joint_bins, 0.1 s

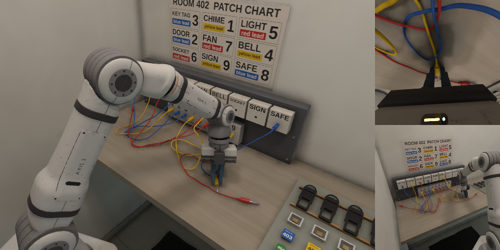R joints 37 26 101 -15 64 137, 420 -335 16, -28 -8 -96, 25 -97 1, 13. Torso joints 361. Camera -184 -403 608, 81 23 -53, 29 -96 2

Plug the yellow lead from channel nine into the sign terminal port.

127 126 124 129 133 127 0 128
